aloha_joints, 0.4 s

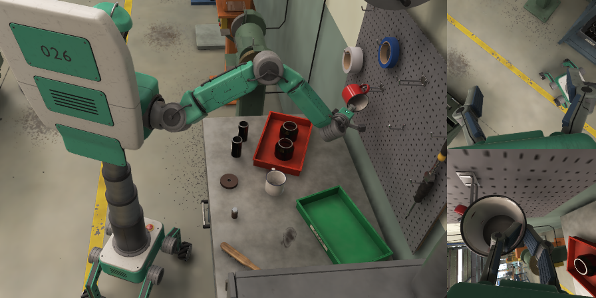R joints 141 45 -66 83 -62 72 -31, 388 -892 377, 94 -27 -22, -15 25 -96, 3. L joints 166 -5 -25 143 79 -28 68, 370 351 332, 41 -14 -90, -30 -95 1, 116. Torso joints 461. Base. Camera -1051 -792 1494, 67 20 -71, 31 -95 2
[2.901, -0.096, -0.436, 2.492, 1.383, -0.483, 1.193, 1.00, 2.468, 0.787, -1.150, 1.450, -1.075, 1.249, -0.538, 0.03, 0.461, 0.000, 0.000, 0.000]

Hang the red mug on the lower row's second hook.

[2.900, -0.095, -0.437, 2.492, 1.383, -0.483, 1.193, 1.00, 2.393, 0.871, -1.099, 1.323, -1.006, 1.283, -0.774, 0.00, 0.461, 0.000, 0.000, 0.000]
